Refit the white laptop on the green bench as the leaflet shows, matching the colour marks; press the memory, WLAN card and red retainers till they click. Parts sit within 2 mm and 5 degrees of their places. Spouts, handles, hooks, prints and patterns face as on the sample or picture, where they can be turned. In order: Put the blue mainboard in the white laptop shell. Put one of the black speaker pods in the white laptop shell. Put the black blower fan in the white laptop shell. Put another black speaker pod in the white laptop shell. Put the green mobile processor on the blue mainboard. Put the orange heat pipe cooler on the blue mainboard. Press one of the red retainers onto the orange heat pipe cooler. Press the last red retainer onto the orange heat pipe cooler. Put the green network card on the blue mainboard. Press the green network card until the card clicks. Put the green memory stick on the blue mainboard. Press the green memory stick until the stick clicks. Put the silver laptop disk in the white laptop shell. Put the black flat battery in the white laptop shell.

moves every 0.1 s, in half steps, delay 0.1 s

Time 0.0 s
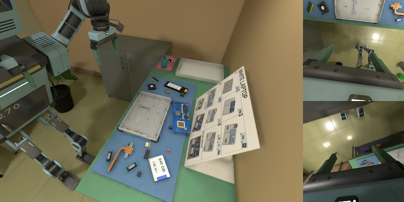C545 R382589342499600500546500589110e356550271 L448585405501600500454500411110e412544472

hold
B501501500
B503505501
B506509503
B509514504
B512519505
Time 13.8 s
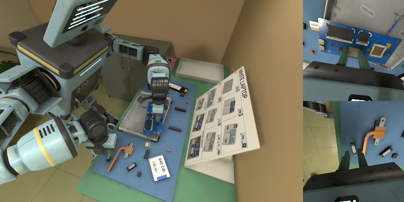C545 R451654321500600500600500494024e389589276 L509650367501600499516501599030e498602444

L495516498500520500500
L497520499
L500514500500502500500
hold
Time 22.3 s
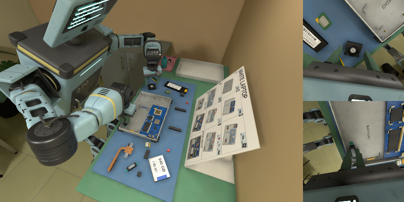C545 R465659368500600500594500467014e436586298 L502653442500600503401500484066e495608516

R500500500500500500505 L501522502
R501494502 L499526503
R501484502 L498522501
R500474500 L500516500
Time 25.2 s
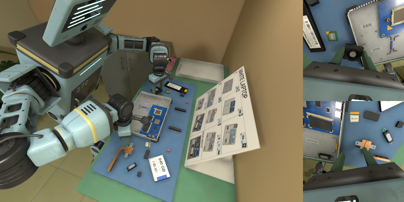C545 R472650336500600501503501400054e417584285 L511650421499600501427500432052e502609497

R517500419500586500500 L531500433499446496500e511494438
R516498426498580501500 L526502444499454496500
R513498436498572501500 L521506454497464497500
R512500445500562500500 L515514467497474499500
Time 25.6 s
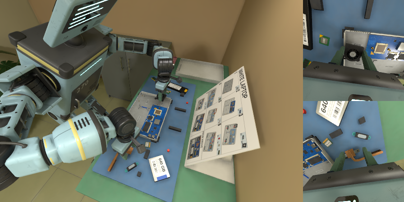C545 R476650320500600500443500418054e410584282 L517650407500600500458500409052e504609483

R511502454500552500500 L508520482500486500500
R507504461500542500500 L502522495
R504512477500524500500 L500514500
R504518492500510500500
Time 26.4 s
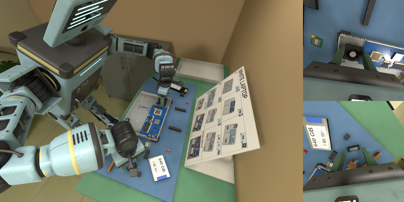C545 R478653310499600500416500445054e407586281 L519655404500600500467500406052e504611478

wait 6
L500502500500498500500
L500506500
L500508500
L500510500
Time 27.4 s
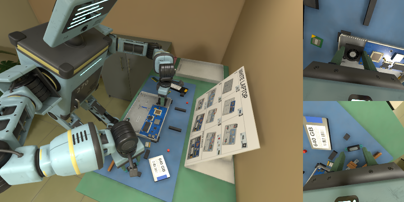C545 R478653310499600500416500445054e407586281 L519655404500600500468500405052e504611478

L500510500
L500510500
L500510500
L500510500
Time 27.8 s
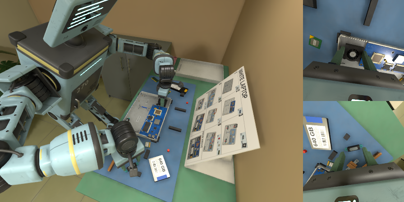C545 R478653310499600500416500445054e407586281 L519657404501600500468500405052e504612478

hold
hold
L500500500
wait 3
R500512500 L500500500500500500510
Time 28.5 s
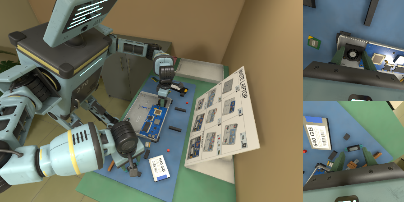C545 R478653310499600500416500445054e407586281 L519658404500600500467500405052e504613479

R500522500 L500500500500500500505
R500526500 L500494500
R500522500499500498500 L500486500
R500516500 L500476500
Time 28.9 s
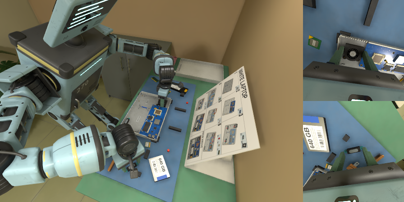C545 R478658310500600500416500445054e408588281 L519657404500600500467500405057e504613478

R499512498 L500472500
L499474498
R500502500 L500480500
L500488500
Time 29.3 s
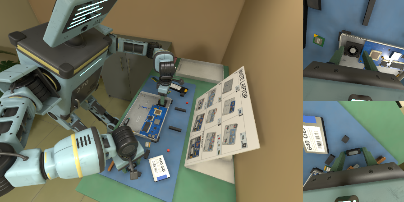C545 R478660309500600500416500445054e408589281 L519651404501600500467500405057e504610478

hold
hold
R500500500500500500478
hold
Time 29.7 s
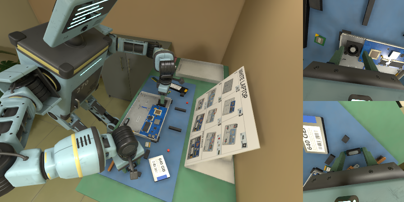C545 R478660310500600500416500445045e408589281 L519651404500600500467500405057e504610478

hold
hold
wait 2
R500490500 L503500509499518498472
R501476502500498500500 L508500521499536496500
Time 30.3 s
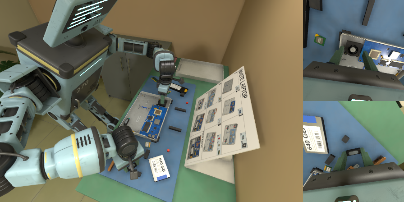C545 R478659309500600500416500445042e408588281 L519651404501600500463500407057e504610479

R501460508500492500500 L512500532498556494500
R501452521500480500500 L514500539496572495500
R503464548500450500500 L517500547494584496500e494492560
R503484578499422503500 L519500551494592496500e492490565
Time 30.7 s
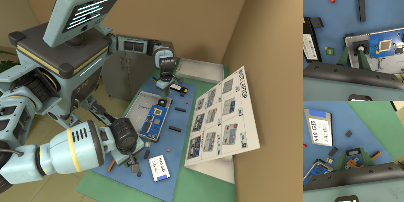C545 R478650315500600500429501430042e409585282 L522651413504600495422500437029e503609489

R505496594498404501500e547488523 L517500553492596495500e488492566
R505500600500396500500e553488528 L517500551492594496500
R506500602500394500500 L515498548493588498500
R504502603500394500500 L511500543494582500500
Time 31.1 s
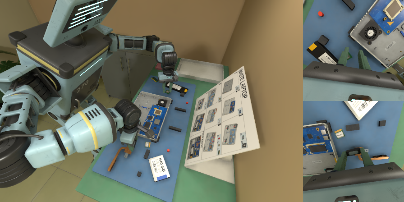C545 R479650333500600500486500401042e417583286 L526651422502599489400501494029e501608500

R504500603502394499500 L512500538494574500500
R506500602501394502500 L510500534494564500500
R506500602500394500500e565494555 L508500529494552502500
R504502605500394500500 L506504523496542501500
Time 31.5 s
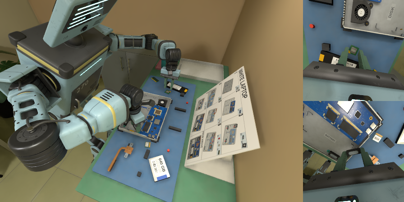C545 R480650358500600500569500428042e434583298 L528651431493599484412502548029e498608508

R504500603500394500500 L503514514498526501500
R504500603500394500500 L500520506500512500500
R506500602502394499500 L499514503
R505500600501394502500e551504575 L500504500
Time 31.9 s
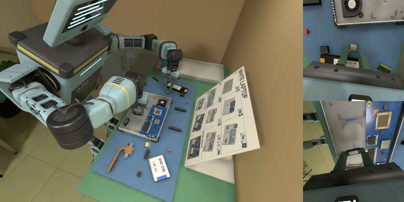C545 R481650381500600500600500500042e447585312 L528654433491598485419502559029e498610509

R503500597500400500500e545502577
R503500590500406500500e538504575
R504500581500414500500
R503500573500422500500
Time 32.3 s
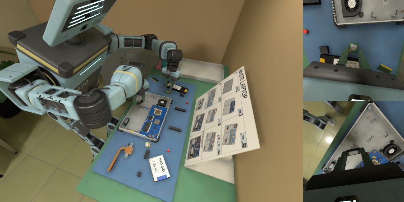C545 R481650399499600500580501559042e454585325 L528653433491598485419502559029e498609509

R503502565500432500500
R502502557500440500500
R501510544500454500500
R502520529500468500500
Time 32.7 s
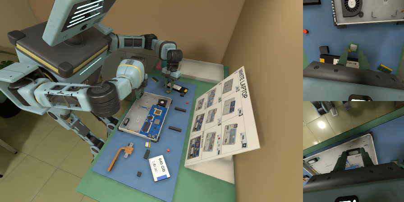C545 R482651413499600499540501592042e459588340 L528654433491598485419502558029e498609509

R501526515500484500500
R501524504
R500516500502500499500
hold
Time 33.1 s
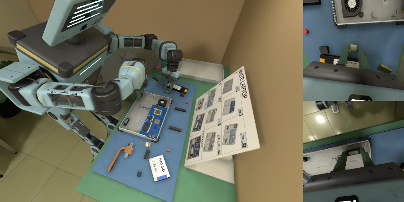C545 R482656415499600500533501594042e460591342 L528654433491598485419502559029e498609509

R500500500500500500500
hold
hold
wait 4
R500502500501498497500
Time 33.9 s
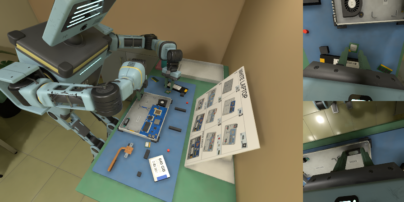C545 R482656415499600500533501594042e460591342 L528654433491598485419502558029e498609509

R500504500503498497500
R499508498
R500510500
R500510500
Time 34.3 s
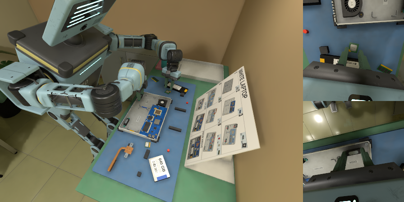C545 R482657415501600501532499595042e460591341 L528654433491598485419502558029e498609509

R500510500
R500510500
R500508500
hold
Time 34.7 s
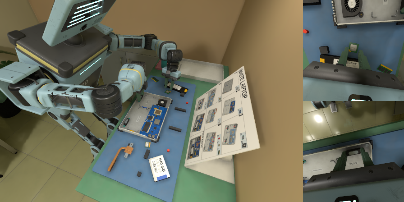C545 R482659415501600501532499595042e460592341 L528654433491598485419502558029e498609509

hold
hold
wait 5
L499504498507500495500
L499508496516498490500
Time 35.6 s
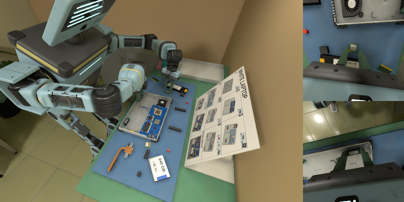C545 R482659415501600500532499595042e460592341 L528654433492599485419502558029e498609509

L498512494519498489500
L499516498517498489500
L499520498511498494500
L500522500
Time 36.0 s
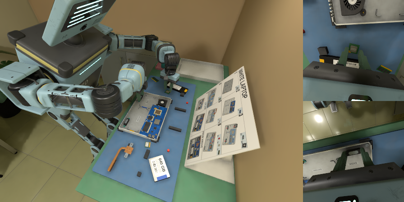C545 R482659415501600501532499595042e460592341 L528657432499600498418501557029e499609505

L500518500
L500514500
hold
hold
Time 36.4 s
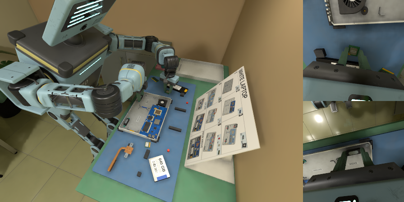C545 R482659415501600500532499595042e460592341 L528660432499600499418500557029e499610504

hold
L500500500500500500483
hold
hold
hold
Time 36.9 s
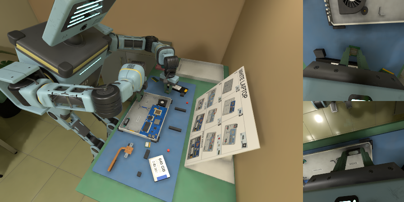C545 R482659415501600500532499595042e460592341 L528660432499600499418500557022e499610504

hold
L502500499
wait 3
R500504500500500500510
R500502500500500500504 L500498500
R500492500 L500490500
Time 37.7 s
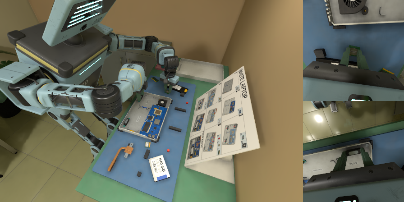C545 R482659415501600500532500595043e460592341 L528660432499600499418500557022e499610504

R499478498 L499478498
R498466490500506500500 L497462491500490500500
R497460475500512500500 L490456478500476500500
R495470444498526501500 L480470452502448499500
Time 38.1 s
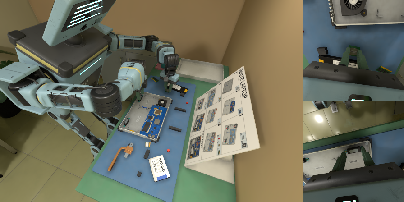C545 R482655414501600500534500594046e460590340 L528655432500600498416500555022e500609503

R491488416499540503480 L474488429502420499500e519498440
R489498400497548503500e469488415 L469496415502408499500e518500432
R489500393497550503500e463486416 L467500414500404500500e513506425
R488498392497552503500e453488413 L467498416500404500500e508508423
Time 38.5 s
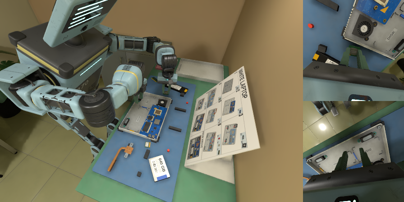C545 R480651395499600498562502579026e453586321 L522651415501600500400501497022e504608488

R486500386498554505500 L468500418498406501500e504508424
R485500382498556505500 L469500422498412501500e501506427
R485500384498556505500 L472500429500418500500
R486498386498556505500 L475500439500428500500
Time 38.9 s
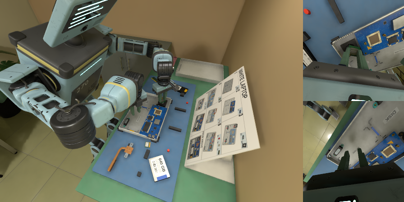C545 R477651370495600498588505547026e440586303 L515651398500600500424500435022e504610471

R487500388498554505500 L478500446500438500500
R487500394498552505500e433498444 L483504455500448500500
R489500400499548504500e436498453 L486508462500456500500
R490498410499544503500 L492514477498472501500
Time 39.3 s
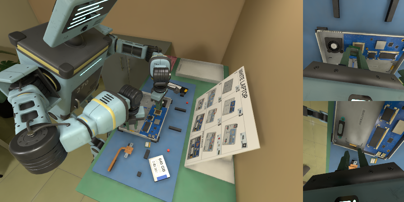C545 R474651349491600499599509513026e428586292 L511651388500600500456500410022e503611463

R489500419499540504500 L495520491
R491500429499534504500 L500518500
R494500436501530502500
R493502445501526502500
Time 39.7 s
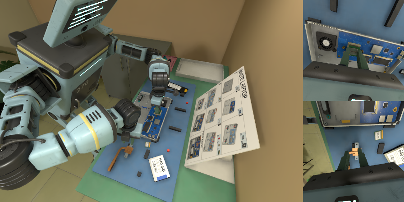C545 R472650331489599502598511483026e416587285 L510655385500600499468500405022e502613460

R494504455499522503500
R497510474498514501500
R500518487
R501516497
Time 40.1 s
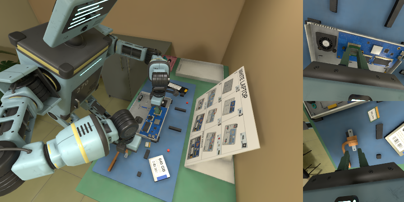C545 R471651322489599504594512467026e410589282 L510655385500600499467500405022e502613461

hold
R500500500500500500500
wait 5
L500500500500498500500
L500502500
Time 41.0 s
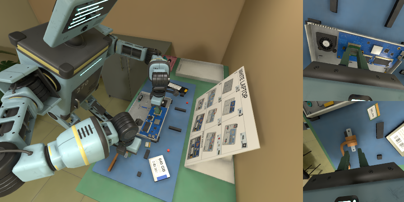C545 R471653321489599504594512467026e410590282 L510655385500600499467500405022e502613461

L500504500499498498500
L500508500
L500510500
L500510500
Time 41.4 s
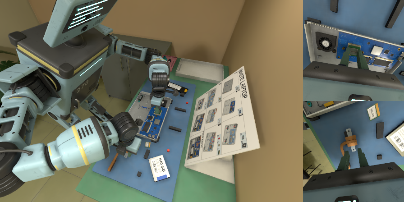C545 R471653321489599504594512467026e410590282 L510656385501600499469500405022e502614461

L500508500
L500506500
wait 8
L500500500
hold
hold
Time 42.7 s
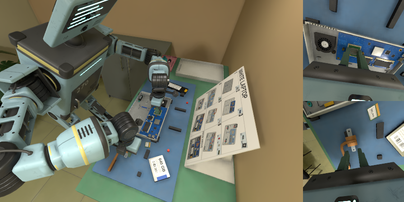C545 R471653321489599504594512467026e410590282 L510657385501600499469500405022e502614461

hold
R498510501 L500502500500500500510
R499522503 L500502500500500500505
R498526501 L500498500
R498524501 L500488500
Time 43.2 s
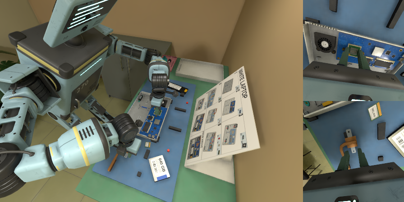C545 R471656322489599504594512467026e410590282 L510657385501600499469500405027e502614461

R498518501 L500478500
R498512501 L500474500
R498506501 L500476500
L500480500
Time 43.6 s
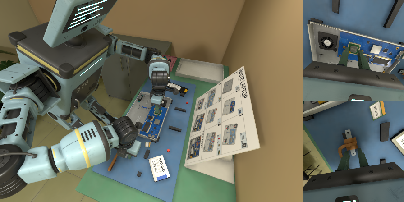C545 R471660322489599504594512467026e411592282 L510653385501600499469500405027e502612461

L500490500
hold
R500500500500500500481 L500500500
hold
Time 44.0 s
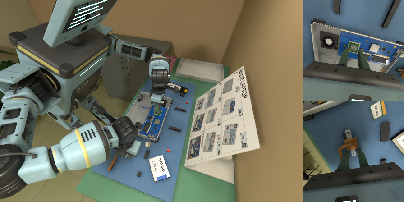C545 R471660322489599504594512467023e410592282 L510651385501600499469500405027e502611460

hold
hold
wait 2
R500490500 L518500508500490500497
R500476500 L538498518500482500500
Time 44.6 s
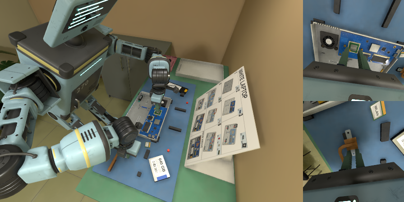C545 R471660322489599504594512467013e410592282 L510651385501600499469500405027e502611460

R501460502500502500500 L560496529500472500500
R505450509500510500500 L576496538500464500500
R518458532497540499500 L589496544500460500500
R533476556497570499500e539478520 L596496546500456500500
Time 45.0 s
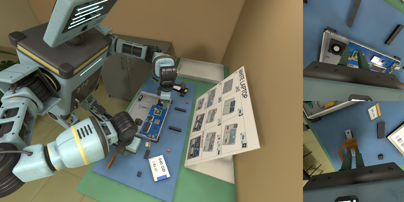C545 R472651323489599505591512460013e412589282 L524650392501600500492500400024e503610465

R541490572499586498500 L590496544500458500500
R545496575499594496500 L583494540500462500500
R545500575497596497500 L570496534500466500500
R545500575497598497500e557486539 L562496530500470500500
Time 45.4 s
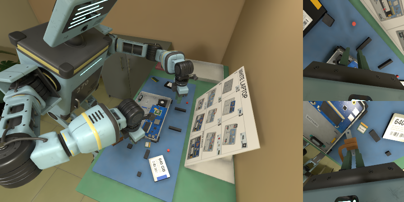C545 R479649336494600507556509417013e420586287 L541649400500600500519500402024e504608466

R545500575497598499500e556482543 L554496525499476498500
R545498575497598499500e559484551 L546496521499480498500
R545500575497600499500e559482557 L536498517500484500500
R545500575498600501500 L526500514500488500500
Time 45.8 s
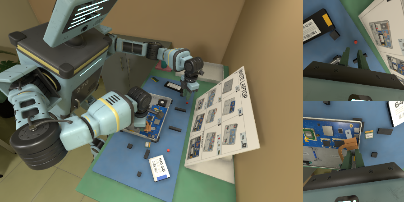C545 R489649353500600506486506401013e433583297 L553648406500600499538499407024e504605465

R545498575498600501500 L515498507
R543500578497600503500
R542500574499598503500 L502500499502498499500
R538500569499592503500 L501500502
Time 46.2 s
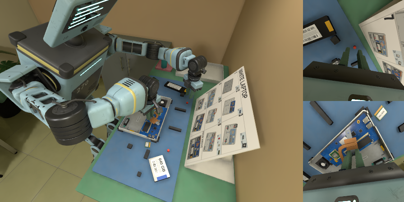C545 R499649369502600502423503437013e446581312 L557648408500600499543499410024e504604463

R533500560501582502500 L500500500500500500500
R531500557501574502500e529492566
R527500550501566502500
R525498544501558502500
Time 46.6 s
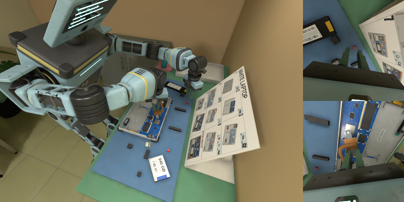C545 R506649383501600500400501495013e454580327 L557648408500600500543500410024e504604463

R519506534501546502500
R513518525500534500500
R507524514500518500500
R504524505500506500500
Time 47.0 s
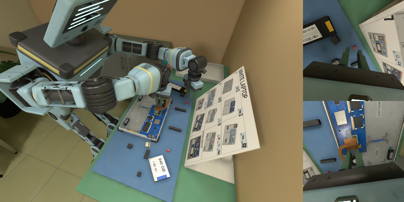C545 R510651392500600500405500532013e458581337 L557648408500600500543500410024e504604463

R501516502
R500506500
hold
hold
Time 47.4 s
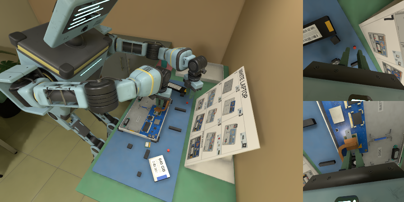C545 R511654392500600500405500533013e458583338 L557648408500600500543500410024e504604463

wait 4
R499502498500502500500
R499506498
R500510500
R500510500
